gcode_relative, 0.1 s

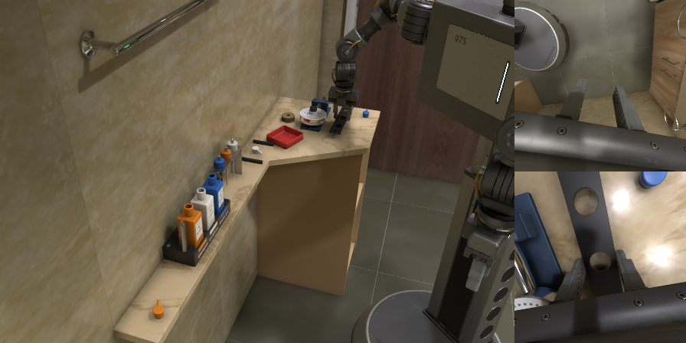R -19 -685 830, -13 -12 -98, -67 74 0, 43. L 447 360 1093, 1 0 -100, 93 37 1, 38. Base. Camera 1095 758 1743, -38 -74 -55, -89 45 0

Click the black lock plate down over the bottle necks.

T1 G91 G1 X1.4 Y0.1 Z26.1 A0.0 B0.0 C5.2 S34.2
